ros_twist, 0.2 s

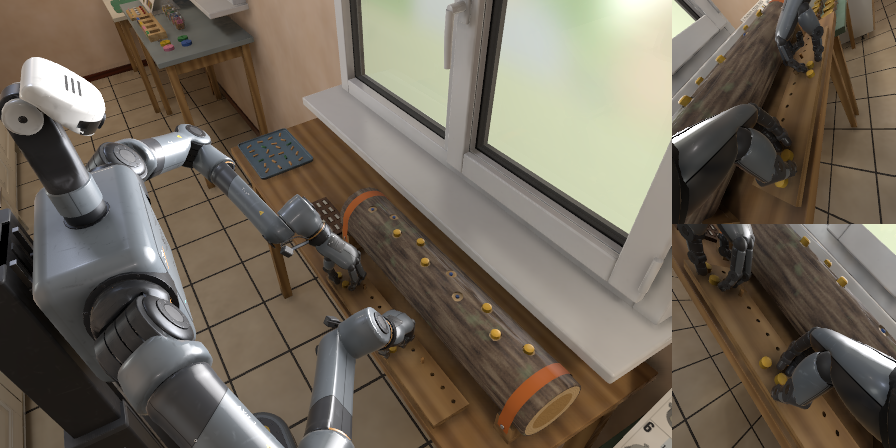R 486 -165 893, 1 0 -100, 89 45 1, 23, tips 16 27 124, 25 66 125, 6 66 125, -13 40 66. L 479 52 892, 1 0 -100, -67 74 0, 23, tips 17 -27 123, 25 -66 125, 6 -66 125, -13 -40 66. Base. Camera 197 -682 1802, 26 69 -67, 90 -43 -10

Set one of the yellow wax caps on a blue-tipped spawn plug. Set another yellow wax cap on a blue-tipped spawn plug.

right_twist: {linear: {x: 0.000, y: 0.001, z: -0.002}, angular: {x: 0.00, y: 0.00, z: 0.00}}
right_gripper: {position: 0.022}
right_thumb: {thumb_x: 0.004, thumb_y: 0.005, thumb_z: -0.003}
right_index: {index_x: 0.000, index_y: 0.000, index_z: 0.000}
right_middle: {middle_x: 0.000, middle_y: 0.000, middle_z: 0.000}
right_ring: {ring_x: 0.000, ring_y: 0.000, ring_z: 0.000}
left_twist: {linear: {x: 0.000, y: 0.000, z: 0.000}, angular: {x: 0.00, y: 0.00, z: 0.00}}
left_gripper: {position: 0.023}
left_thumb: {thumb_x: 0.000, thumb_y: 0.000, thumb_z: 0.000}
left_index: {index_x: 0.000, index_y: 0.000, index_z: 0.000}
left_middle: {middle_x: 0.000, middle_y: 0.000, middle_z: 0.000}
left_ring: {ring_x: 0.000, ring_y: 0.000, ring_z: 0.000}
cmd_vel: {linear: {x: 0.000, y: 0.000}, angular: {z: 0.00}}
